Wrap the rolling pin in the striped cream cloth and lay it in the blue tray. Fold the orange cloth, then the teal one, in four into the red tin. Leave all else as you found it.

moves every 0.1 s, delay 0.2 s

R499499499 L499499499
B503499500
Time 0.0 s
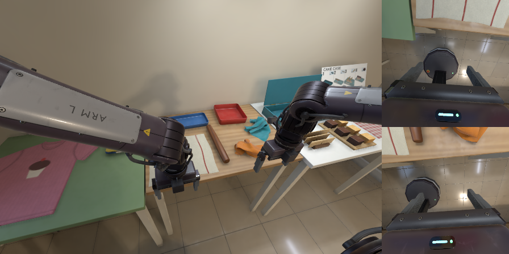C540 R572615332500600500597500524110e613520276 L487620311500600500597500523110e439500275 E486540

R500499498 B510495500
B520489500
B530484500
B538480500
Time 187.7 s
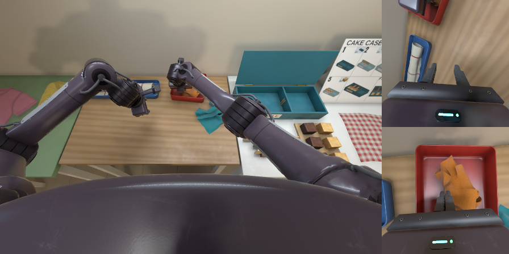C561 R488658397510589544600492495003e532582303 L448634351500590544526542413044e389582279 E500562

R502499497500500501527
hold
hold
hold
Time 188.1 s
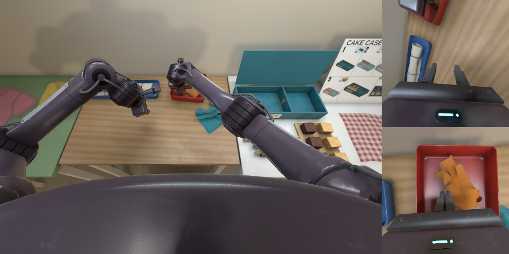C561 R487657397509589544600492495003e533582303 L448634351500590544526542413044e388582279 E500562

R502500498
R502499498500500500500
hold
hold
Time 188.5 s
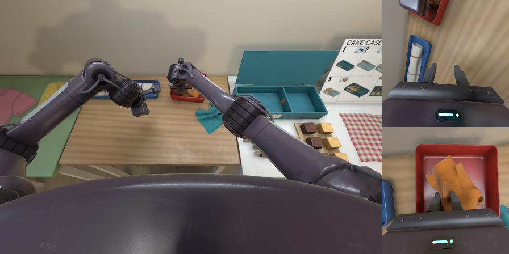C561 R488658397509589544600492495030e533582303 L448634351500590544526542413044e388582279 E500562

R502496497
R500487492e507500502
R500477489500500501500e515504502
R507471498499500505500
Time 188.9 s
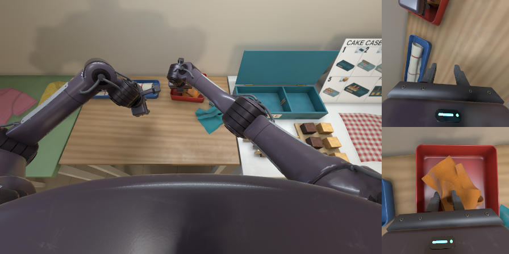C561 R487656396509589544600492495030e535583303 L448634351500590544526542413044e389582279 E500562

R515472510498501509500
R520477521498501512500
R522484527498500513500
R519488524499500511500
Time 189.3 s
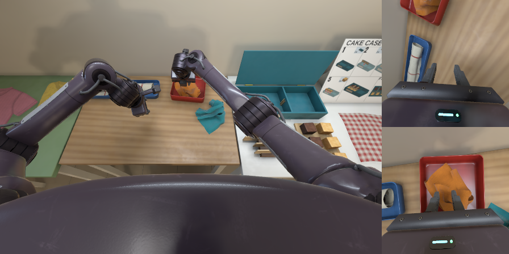C561 R492645400499591542600504494030e543583306 L448634351500590544526542413044e388582279 E500562

R514491517499501509500
R508494508
hold
hold
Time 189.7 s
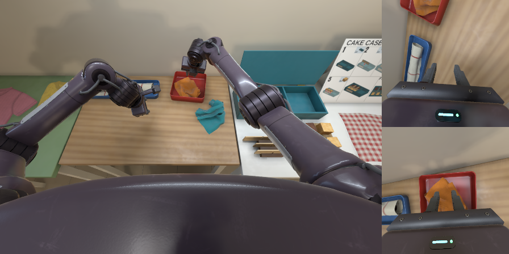C561 R498641409487591540598517493030e543576308 L448634351500590544526542413044e388582279 E500562

hold
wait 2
R502498497
R502498496
hold
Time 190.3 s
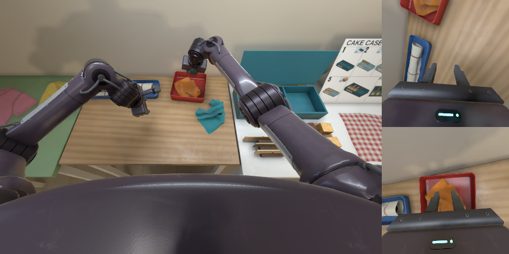C561 R498641409488591540598517493030e543577309 L448634351500590544526542413044e388582279 E500562

hold
hold
R510494487501495498512 L503498503500496498496e502497506
R520490475501489495500 L505497507500491496500e503493511
